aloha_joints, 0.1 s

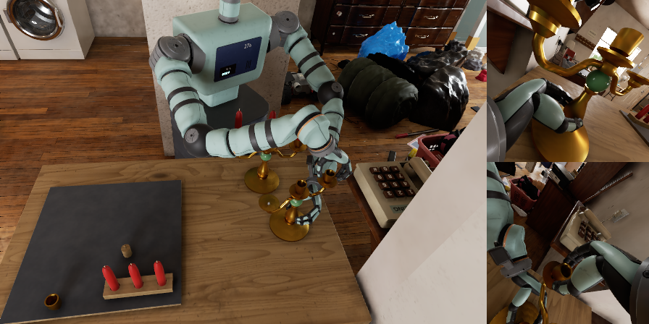R joints 70 29 -30 78 92 -96 23, 600 -52 184, 1 1 -100, 62 79 1, 38, tips 13 14 104, 17 64 106, 4 64 105. L joints 69 18 -79 56 31 12 114, 585 -137 53, -14 -95 -26, -99 15 1, 31, tips 12 -16 104, 18 -58 105, 4 -60 106. Torso joints 258. Base. Camera 884 -623 790, -53 47 -71, 61 79 7
[1.208, 0.320, -1.380, 0.986, 0.537, 0.214, 1.997, 0.38, 0.012, -0.016, 0.104, 0.018, -0.058, 0.105, 0.004, -0.060, 0.106, 1.228, 0.504, -0.531, 1.358, 1.601, -1.678, 0.400, 0.47, 0.013, 0.014, 0.104, 0.017, 0.064, 0.106, 0.004, 0.064, 0.105, 0.258, 0.000, 0.000, 0.000]

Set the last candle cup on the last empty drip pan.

[1.205, 0.316, -1.378, 0.981, 0.533, 0.216, 1.991, 0.20, 0.009, -0.036, 0.099, 0.018, -0.048, 0.102, 0.004, -0.053, 0.104, 1.229, 0.504, -0.531, 1.357, 1.601, -1.678, 0.400, 0.36, 0.013, 0.019, 0.104, 0.017, 0.058, 0.106, 0.004, 0.059, 0.105, 0.257, 0.000, 0.000, 0.000]
